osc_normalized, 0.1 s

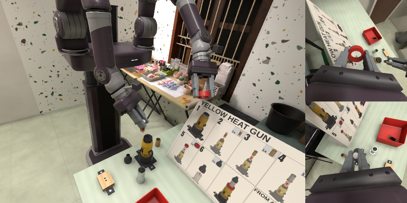R 466 -75 998, 57 36 -73, 53 -85 0, 16. L 563 107 1123, 59 -40 -70, -56 -83 0, 45. Base. Camera 817 -342 1363, -65 55 -52, 60 80 10

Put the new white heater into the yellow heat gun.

[0.041, 0.023, -0.026, -0.006, -0.002, 0.001, 1.00, 0.003, 0.002, -0.002, 0.000, 0.000, 0.000, 0.26, 0.000, 0.000, 0.000]
